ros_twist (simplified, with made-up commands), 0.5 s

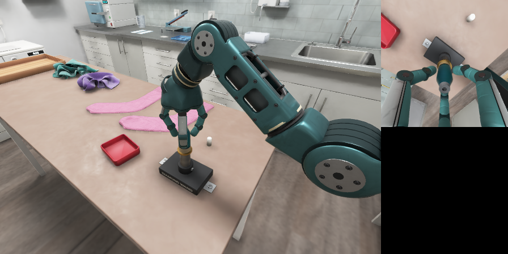R 650 -86 156, 0 0 -100, -100 -2 0, 40, tips 0 -28 153, 25 14 152, -25 14 153. Base. Camera 442 226 460, 41 -69 -60, -86 -50 -2

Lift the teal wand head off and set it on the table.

twist: {linear: {x: 0.000, y: -0.001, z: 0.001}, angular: {x: 0.00, y: 0.01, z: 0.08}}
gripper: {position: 0.029}
thumb: {thumb_x: 0.000, thumb_y: 0.014, thumb_z: 0.001}
index: {index_x: -0.011, index_y: -0.005, index_z: 0.000}
middle: {middle_x: 0.013, middle_y: -0.008, middle_z: 0.002}
cmd_vel: {linear: {x: 0.000, y: 0.000}, angular: {z: 0.000}}
